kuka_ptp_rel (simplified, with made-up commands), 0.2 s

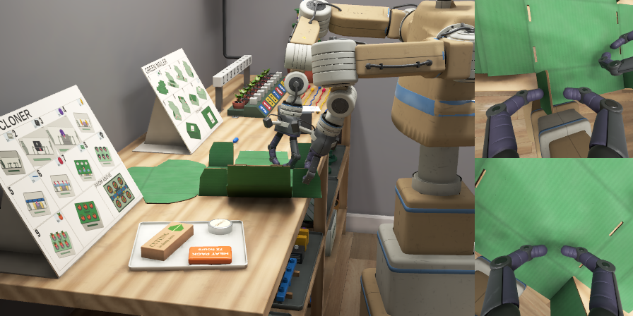R joints 99 4 -117 92 -56 -3 -128, 413 -64 826, 16 12 -98, 59 -81 0, 20, tips 0 -18 133, 0 19 135. L joints 92 19 -106 124 -63 -31 -84, 353 81 851, 33 -28 -90, -10 -96 26, 29, tips 0 22 130, 0 -23 131. Torso joints 475. Base. Camera 439 1738 1409, 5 -95 -29, -100 -5 0

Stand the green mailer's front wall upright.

R: PTP_REL {A1 -0.14, A2 0.07, A3 -0.29, A4 -2.04, A5 0.89, A6 0.38, A7 -1.83}
R: GRIP(14.6)
R: SET_index({index_x 0.0, index_y -0.5, index_z -1.1})
L: PTP_REL {A1 0.45, A2 -0.33, A3 -0.11, A4 0.10, A5 -1.06, A6 0.41, A7 0.98}
L: GRIP(27.0)
